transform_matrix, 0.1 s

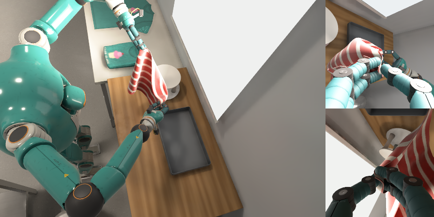R 536 -119 244, 59 67 -45, -79 35 -51, 0, tips 0 -4 146, 12 1 147, -12 5 147. L 477 90 413, 40 -69 -60, -4 -67 74, 0, tips 0 10 146, 12 -7 148, -12 -4 146. Base. Camera 334 -547 1059, 21 44 -87, 96 -25 11
right matrix: 0.188 -0.786 0.589 0.536 -0.651 0.350 0.674 -0.119 -0.735 -0.511 -0.446 0.244; gripper: 0.000; thumb: 0.000 -0.004 0.146; index: 0.012 0.001 0.147; middle: -0.012 0.005 0.147
left matrix: 0.914 -0.041 0.404 0.477 0.274 -0.671 -0.689 0.090 0.300 0.740 -0.602 0.413; gripper: 0.000; thumb: 0.000 0.010 0.146; index: 0.012 -0.007 0.148; middle: -0.012 -0.004 0.146
base: 0.000 0.000 0.000

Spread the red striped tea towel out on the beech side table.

right matrix: 0.225 -0.707 0.671 0.541 -0.738 0.326 0.590 -0.126 -0.636 -0.628 -0.449 0.271; thumb: 0.000 0.026 0.126; index: 0.012 -0.022 0.133; middle: -0.012 -0.017 0.133
left matrix: 0.901 -0.130 0.415 0.476 0.209 -0.707 -0.675 0.112 0.381 0.695 -0.610 0.397; thumb: 0.000 -0.021 0.127; index: 0.012 0.021 0.133; middle: -0.012 0.018 0.134
